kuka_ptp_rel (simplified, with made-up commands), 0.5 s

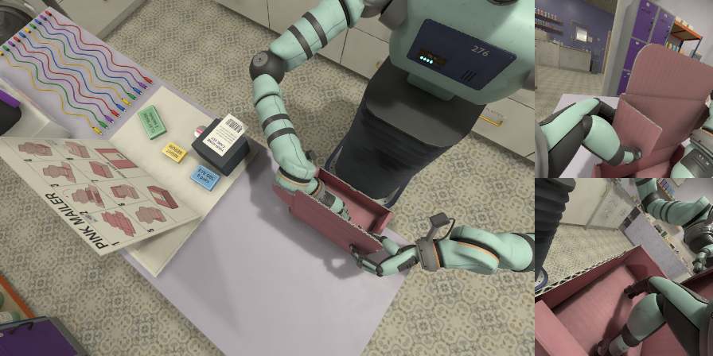R joints 71 41 -59 86 119 -74 -26, 509 -36 863, 1 2 -100, -10 99 2, 81, tips 13 -6 102, 18 89 104, 4 90 105. L joints 54 52 -40 106 71 -41 90, 571 60 983, 1 -87 -50, -100 -1 -1, 22, tips 11 -14 104, 18 -49 106, 3 -48 106. Torso joints 210. Base. Camera 698 -23 1591, -21 -26 -94, -61 79 -9

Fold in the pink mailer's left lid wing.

R: PTP_REL {A1 0.02, A2 0.01, A3 -0.02, A4 0.11, A5 -0.08, A6 0.02, A7 0.12}
R: GRIP(80.2)
R: SET_thumb({thumb_x 1.3, thumb_y -0.8, thumb_z -0.2})
R: SET_middle({middle_x -0.9, middle_y -0.6, middle_z -1.2})
L: PTP_REL {A1 -0.02, A2 -0.02, A3 0.01, A4 -0.05, A5 0.01, A6 0.06, A7 -0.09}
L: GRIP(0.0)
L: SET_thumb({thumb_x 0.3, thumb_y -15.8, thumb_z -4.0})
L: SET_index({index_x -1.0, index_y 12.9, index_z -4.8})
L: SET_middle({middle_x 0.8, middle_y 8.3, middle_z -2.8})
